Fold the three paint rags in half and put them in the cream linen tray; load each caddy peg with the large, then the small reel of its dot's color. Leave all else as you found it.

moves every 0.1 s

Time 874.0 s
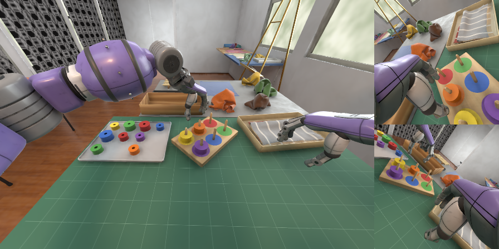C537 R567564302493598516464482592060t515509625i521584625m504584625r487585622e624532212 L506567349500600500428500431060t515491625i523416626m507416625r490460566e425531293 E500537

L471498498e475498490
L468499497
L465498497
L463499497
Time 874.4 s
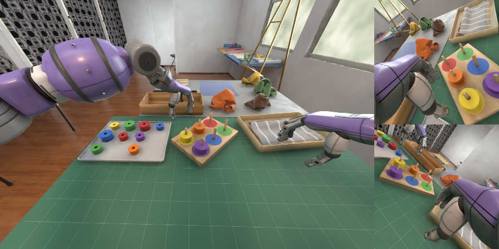C537 R567564301493598516464482592060t515509625i521584625m504584625r487585622e624532212 L491566348500600500428500431060t515491625i523416626m507416625r490460566e414531288 E500537

L463500498
L462500497
L462499497500500500500e476500483
L463499497
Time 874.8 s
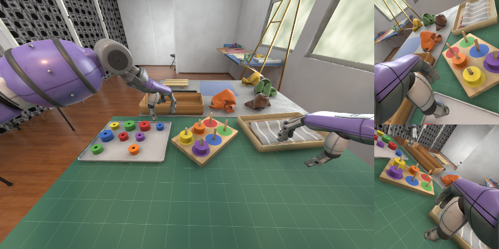C537 R567565302493598516464482592060t515509625i521584625m504584625r487585622e624532212 L474566347500600500428500431060t515491625i523416626m507416625r490460566e403532281 E500537

L464500497
L465502498
L465501498
L464501497
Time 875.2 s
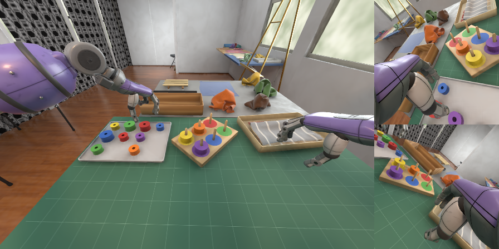C537 R567565302493598516464482592060t515509625i521584625m504584625r487585622e624532212 L458567345500600501428500431060t515491625i523416626m507416625r490460566e394534274 E500537

L463503497
L462504497e485501483
L463505497e486500483
L463505497
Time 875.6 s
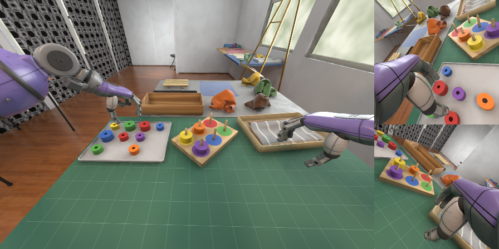C537 R567565302493598516464482592060t515509625i521584625m504584625r487585622e624532212 L442568344500600501428500431060t515491625i523416626m507416625r490460566e387535266 E500537

L465507498
L467508498
L469509498
L473510498
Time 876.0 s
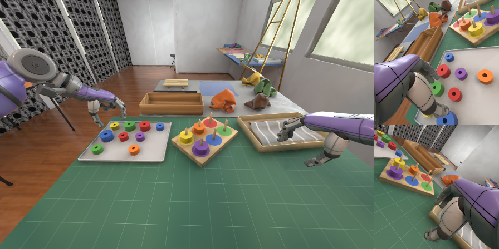C537 R567565302493598516464482592060t515509625i521584625m504584625r487585622e624532212 L427571343500600500428500431060t515491625i523416626m507416625r490460566e383537260 E500537

L476512498
L480518498
L483526499
L490528500
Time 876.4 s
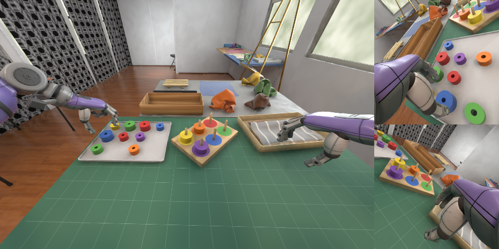C537 R567565302493598516464482592060t515509625i521584625m504584625r487585622e624532212 L418579342500600500428500431060t515491625i523416626m507416625r490460566e381540257 E500537

L496525500e499505498
L500519500e499503497
L500514500e500503500
L500507500e500501500
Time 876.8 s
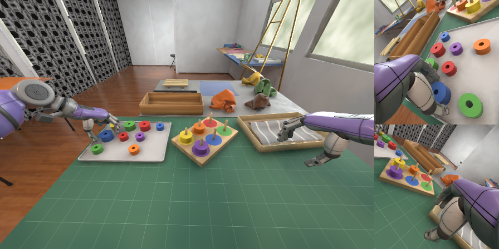C537 R567564302493598516464482592060t515509625i521584625m504584625r487585622e624532212 L417588342500600500428500431060t515491625i523416626m507416625r490460566e381542256 E500537

hold
hold
L500500500t500498500i500502500m500503500
Lt500496500i500504500m500505500
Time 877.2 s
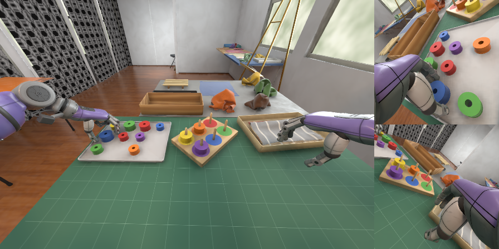C537 R567564302493598516464482592060t515509625i521584625m504584625r487585622e624532212 L417589342500600500428500431058t515490625i523417626m507417626r490460566e381542256 E500537

Li500504500m500505500
Lt500496500i500505500m500505500
Lt500496500i500505500m500505500
Lt500496500i500505500m500505500
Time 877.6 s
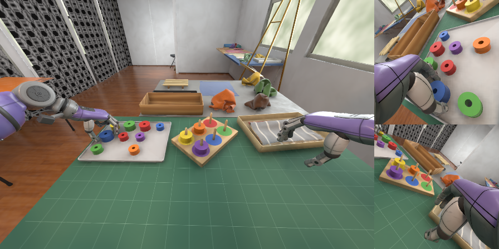C537 R567564301493598516464482592060t515509625i521584625m504584625r487585622e624532212 L417589342500600500428500431047t515485625i523423626m506424626r490460566e381542256 E500537

Lt500496500i500505500m500505500
Lt499496500i500506500m500506500
Lt499501500i500505500m500500499
Li500506500
